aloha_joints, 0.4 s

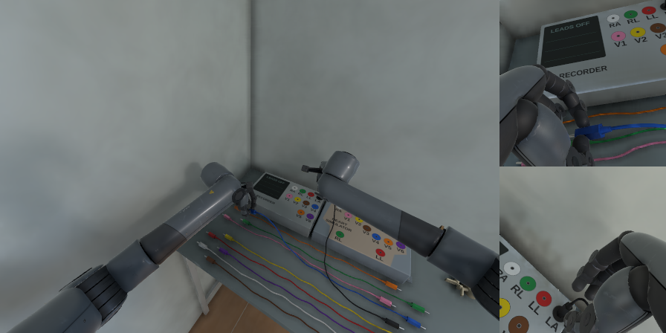R joints 45 51 -52 91 26 -65 72, 708 -242 156, 13 1 -99, 94 -31 12, 23, tips 17 27 123, 25 66 124, 6 67 124, -13 40 66. L joints 39 23 -39 87 42 -71 40, 621 15 97, -27 -27 -92, -95 24 21, 0, tips 16 -34 108, 25 -57 110, 6 -45 64, -14 -43 56. Torso joints 619. Base. Camera 137 3 667, 80 2 -61, 3 -100 0
[0.678, 0.403, -0.678, 1.515, 0.738, -1.234, 0.702, 0.00, 0.016, -0.034, 0.108, 0.025, -0.057, 0.110, 0.006, -0.045, 0.064, -0.014, -0.043, 0.056, 0.780, 0.882, -0.899, 1.586, 0.456, -1.137, 1.250, 0.24, 0.017, 0.027, 0.123, 0.025, 0.066, 0.124, 0.006, 0.067, 0.124, -0.013, 0.040, 0.066, 0.619, 0.000, 0.000, 0.000]

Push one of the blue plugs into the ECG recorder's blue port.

[0.732, 0.350, -0.591, 1.427, 0.956, -1.289, 0.646, 0.00, 0.018, -0.038, 0.106, 0.025, -0.052, 0.107, 0.006, -0.045, 0.065, -0.014, -0.043, 0.057, 0.585, 0.987, -0.781, 1.921, 0.338, -1.080, 1.466, 0.24, 0.017, 0.026, 0.123, 0.025, 0.066, 0.124, 0.006, 0.067, 0.124, -0.013, 0.040, 0.066, 0.619, 0.000, 0.000, 0.000]
